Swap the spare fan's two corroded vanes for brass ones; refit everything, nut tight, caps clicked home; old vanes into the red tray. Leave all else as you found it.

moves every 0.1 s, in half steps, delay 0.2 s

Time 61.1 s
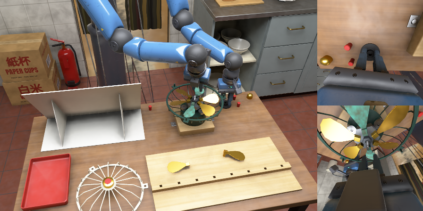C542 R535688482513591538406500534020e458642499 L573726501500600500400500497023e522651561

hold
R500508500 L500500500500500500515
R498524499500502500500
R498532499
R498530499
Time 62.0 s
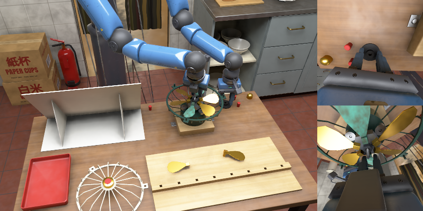C542 R535696482514592538406500535020e458643499 L573727501500600500400500497038e522651561

R499500502500500500480
hold
hold
hold
hold
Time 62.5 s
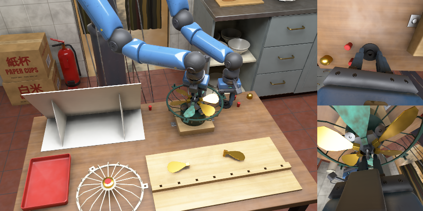C542 R535696482514592538406500535018e457643499 L573727501500600500400500497038e522651561

hold
R500490500
R500474500
R501454498 L500490500
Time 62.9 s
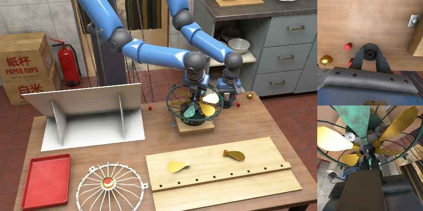C542 R535695482514592538406500535011e457643499 L573727501500600500400500497038e522651561

R498436499 L502476501
R496424489 L509460508
R495420469 L521444518
R494438458 L527442521
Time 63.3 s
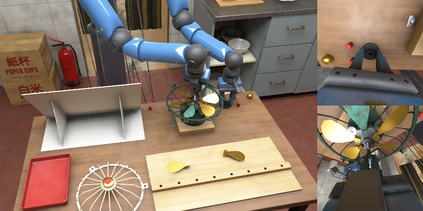C542 R535684481514592537406501535011e459642498 L573723501500600500400500498038e522651562

R494474455 L524452518
R495498464 L516470512
L506486505
L500496500
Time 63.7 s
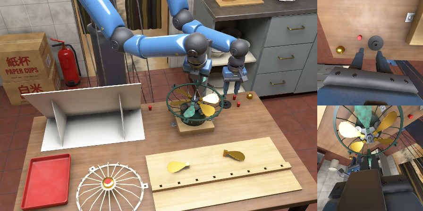C542 R534674472514592538406500535011e461638493 L578712505500600500400500497038e523651564

R499500502
hold
B501501499
B505504493
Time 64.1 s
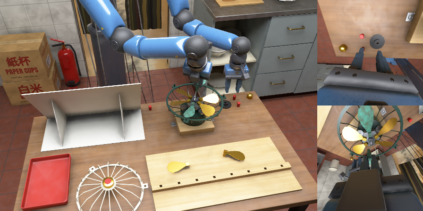C542 R534674471514592538406500535011e461638493 L578711505500600500400500497038e523651563

B510509485
B515513477
B520517470
B524520465
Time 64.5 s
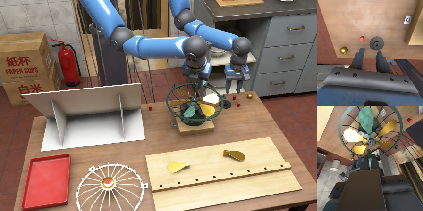C542 R534674468516592537407501538011e462638491 L579711501501600500400501501038e528651559

B527522460
B529523456
R498498499 B531525453
B532526452
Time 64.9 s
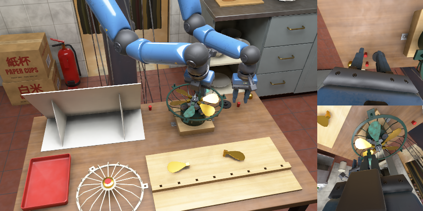C542 R536675454519592535412500548011e467638485 L585711482500600500401500512038e540651545

B532525452
B531524455
B529523458
B525521462
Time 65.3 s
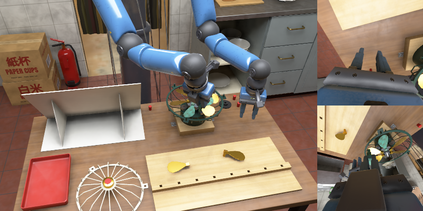C542 R534674437524592532420500560011e471638478 L587711457500600500404500527038e552651526

B521518467
B517514473
B513510481
B507507489
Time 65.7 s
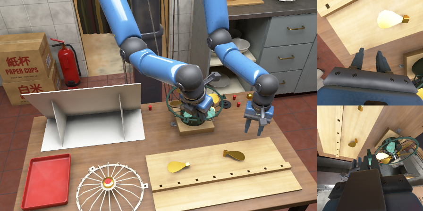C542 R532675424528592529427500569011e473638472 L587711438500600500407500537038e559651512

hold
hold
hold
hold
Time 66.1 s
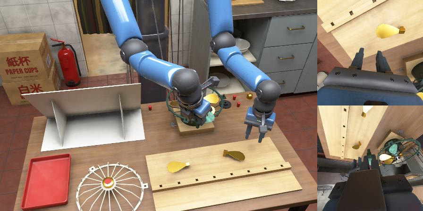C542 R531675421528592528429500571011e474638471 L586711433500600500408500540038e560651509

hold
hold
hold
hold
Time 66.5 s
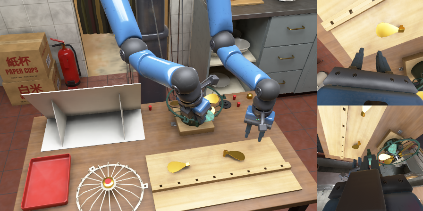C542 R531674421529592528429500571011e474638471 L586711434500600500408500540038e560651509

hold
R485490487493488496500 L492492500495514509483
R468484468485476494500 L482486497490532520500
R442490443481468492500 L468488495481550530500
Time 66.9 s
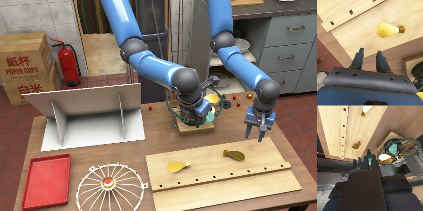C542 R531674421528592528428501570011e473638471 L586711433499600500409499541038e561651510

R418502426481460492500 L455490491472566538500
R400512423487456496500 L447494489463572539500
R392518429490456499500 L443498488457572540500
R387522438492456498500 L443502489449570537500
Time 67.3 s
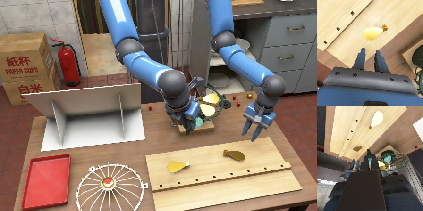C542 R516673407527593524413513547011e467634464 L578708432473596489435491576021e563652512

R385526445493456496500 L445502488442564533500
R382530455491456495500 L447504489437558531500
R380532463489454495500 L453506490436552527500
R378534468489454495500 L467510492448538520500
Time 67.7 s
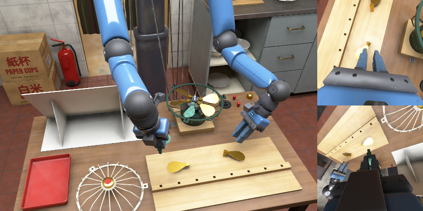C542 R491679394521594526403518515011e458629455 L565709429440577476482515597021e565652514

R378534477488456497500 L481510494464524515500
R375536486488456497500 L491506495481512507500
R374538494491454495500
R376540503491454495500
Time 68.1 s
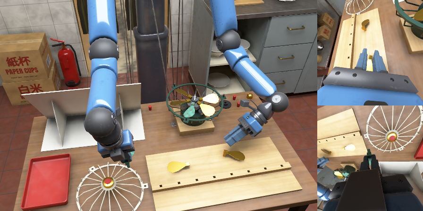C542 R463687388516595525405522480011e446628453 L559711427424558471501547588021e567650511

R378540512491456495500 L499500502500500500500
R379542521493456496500
R380544525493456496500
R384546533493456496500
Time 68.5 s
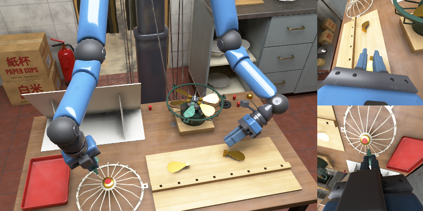C542 R436696389512596524418524448011e435629454 L559711427423557471502548588021e567650510

R386546540495456496500
R392548548495456496500 L499498502
R402550548495458496500
R430546540496464499500
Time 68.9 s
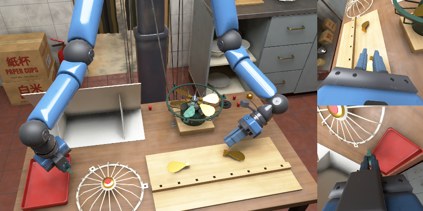C542 R410706397508597523441523422011e425632459 L559711427424557470502548588021e567650511

R459540526496472499500
R482532511
R495524503500496500500
R501512498
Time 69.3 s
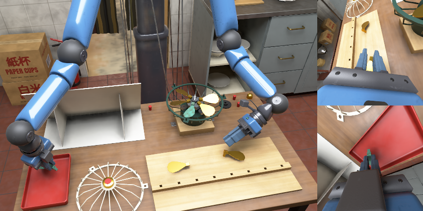C542 R396716404505597522462522410011e420634462 L558711428424557470502548588021e567650511

hold
hold
hold
hold
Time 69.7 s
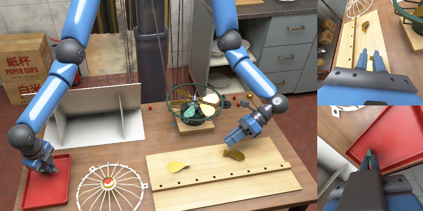C542 R396719404505597522463522410011e420632461 L559711427424557471502548588021e567650511

hold
hold
L498500499
hold
hold
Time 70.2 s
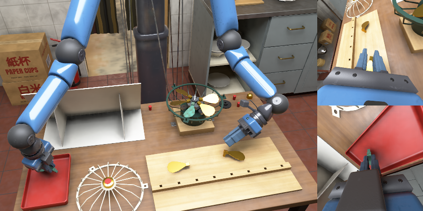C542 R396719404505597522463522410011e420632461 L559711427424557471502548588021e567650511

hold
R499498502500500500511 L502512501
L504526501500502500500
R500500500 L505530497
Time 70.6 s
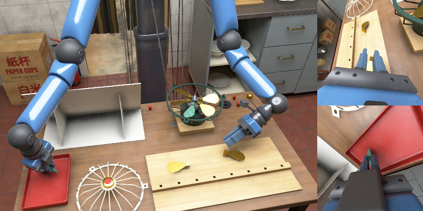C542 R396719404505597522463522410011e420632461 L558712427423557471502548588021e568650510

L502526494
L498522493
L496516493
L497510497
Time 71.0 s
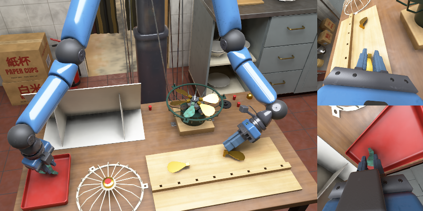C542 R396719404505597522463522410022e420632461 L559718426423557471502548588021e570647505

L498502499
hold
L502500501498500499480
hold
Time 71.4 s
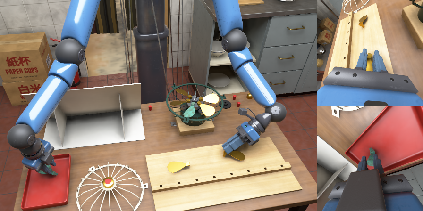C542 R396719404505597522463522410022e420632461 L558720426423557471503548588021e570646504

L500500500500500500500
hold
hold
hold
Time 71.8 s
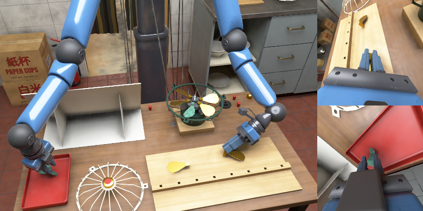C542 R396719404505597522463522410022e420632461 L558720426423557471503548588011e570646504

R500496500 L499496502
R500482500 L498486501
R500464500 L494476505
R502444501 L479468515
R504434499 L461466526
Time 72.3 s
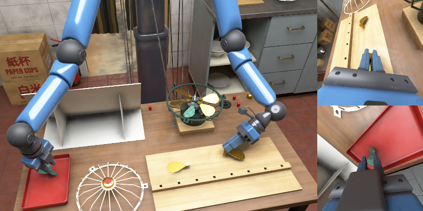C542 R396715404505597522463522410022e421634463 L558717426423557471503548588011e569648507

R501448502 L459470527
R496468505500500500500 L467476521
R497486503 L482488511
hold
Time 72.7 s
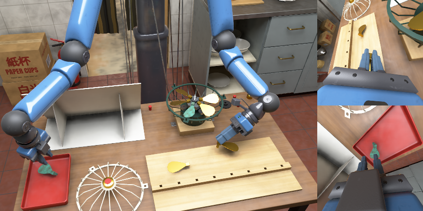C542 R396704405504598521463522410022e422637466 L550711431424558471503548588011e562654517

R501500498 L501500498
hold
L500498500
hold
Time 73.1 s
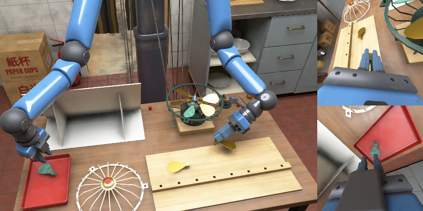C542 R396703404504598522463522410022e422637466 L549710431423557471503548588011e561654518

R498498501
hold
R498500499
hold
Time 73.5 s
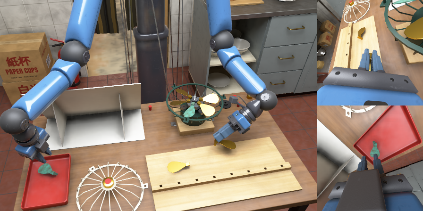C542 R396703404504598522463522410022e422637466 L549710432423557471503548588011e561654518

hold
R499498502
B500500502
B500501510
B499502520
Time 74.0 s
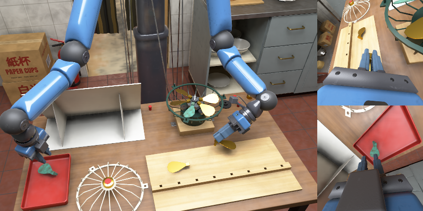C542 R396703404504598522463522410022e422637466 L549710432423557471503548588011e561654518

B498502530
B498503540
B498504550
B497504557
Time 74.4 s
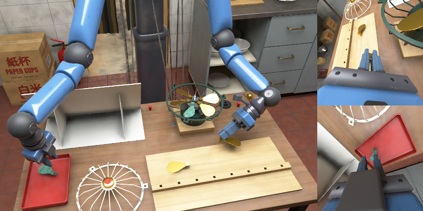C542 R407703398503598522470522407022e431637461 L558710437426557466496548588011e565654525

B497504564
B497505570
B496506574
B496506576
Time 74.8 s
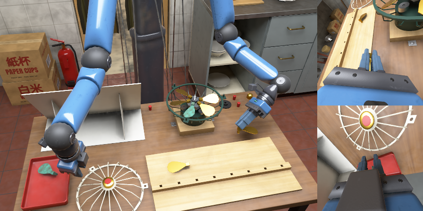C542 R439703387499598522487522403022e451637453 L580710453433557452480548585011e571654542

B496505577
B496505578
B496506576
B497506572
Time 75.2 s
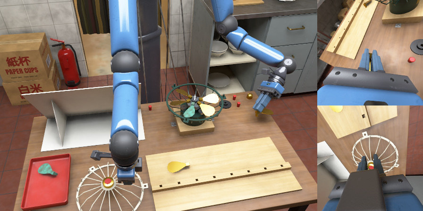C542 R481703382493597521510522403022e478637448 L604710479446557438461548578011e573654563

B497505568
B497504562
B497504555
B497504547
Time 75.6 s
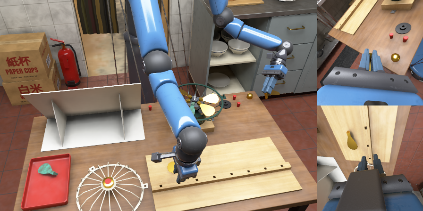C542 R521703386489598519531522407022e502637450 L619710507461557428445548568011e571654582

B498503538
B499502528
B499501517
hold
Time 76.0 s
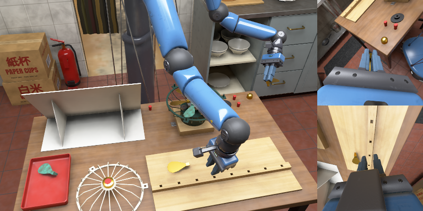C542 R544703393487598518543522413022e516637453 L625710527471557423436548560011e568654593

hold
hold
hold
hold
